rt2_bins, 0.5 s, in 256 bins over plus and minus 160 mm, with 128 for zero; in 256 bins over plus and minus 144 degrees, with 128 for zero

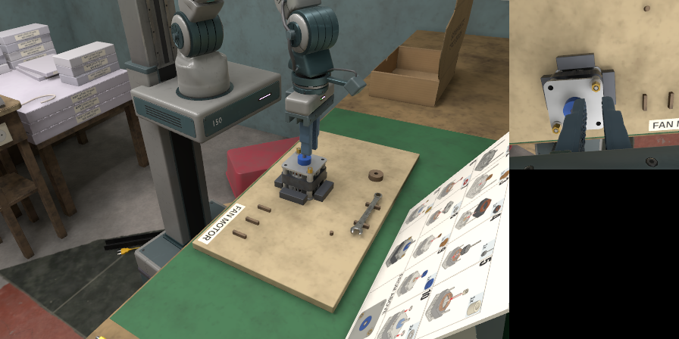R 510 -134 145, 0 0 -100, 14 -99 0, 15. Camera 890 -704 545, -57 61 -55, 75 65 -5

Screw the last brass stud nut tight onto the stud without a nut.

0 105 135 179 128 128 153 185
